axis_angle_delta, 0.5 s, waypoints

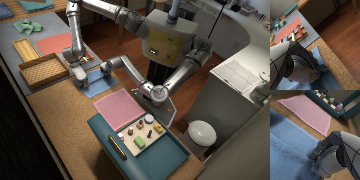R 475 -378 23, 0 0 -100, 42 91 0, 3, tips 17 44 134, 25 67 134, 7 60 136, -11 47 60. L 310 -300 23, 0 0 -100, 42 91 0, 2, tips 19 -50 133, 26 -68 135, 6 -69 134, -11 -46 60. Base. Camera 1119 234 1016, -61 -23 -76, -46 88 11

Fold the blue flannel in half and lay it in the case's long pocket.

right position: 0.0 0.1 7.4; rotation: -0.48 -0.67 -0.57 0.1; gripper: 0.0; thumb: 0.1 1.1 -0.4; index: 0.0 -0.1 0.0; middle: -0.1 -0.7 -0.3; ring: 0.0 0.0 0.0
left position: 0.0 0.0 7.4; rotation: 0.01 0.00 1.00 3.7; gripper: 0.0; thumb: 0.0 -0.8 -0.2; index: 0.0 0.5 -0.1; middle: 0.0 0.2 -0.1; ring: 0.0 0.0 0.0
base: 0.0 0.0 0.0
